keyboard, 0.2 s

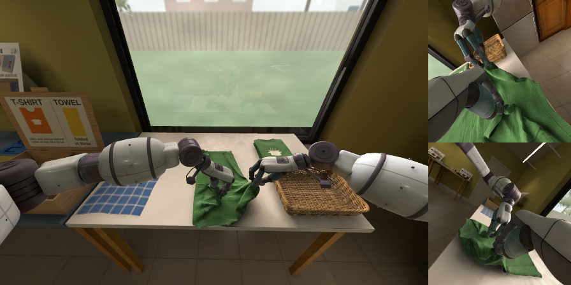R 172 471 387, -42 91 7, -89 -42 14, 0, tips 21 52 154, 32 62 155, 5 63 154. L 32 534 385, 0 100 0, -99 0 -13, 0, tips 18 -48 153, 26 -64 155, 6 -57 153. Base. Head 0 35. Camera 582, 0 57 82, 100 0 0

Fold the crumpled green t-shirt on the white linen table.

R> s8 L> d3 f8 s8
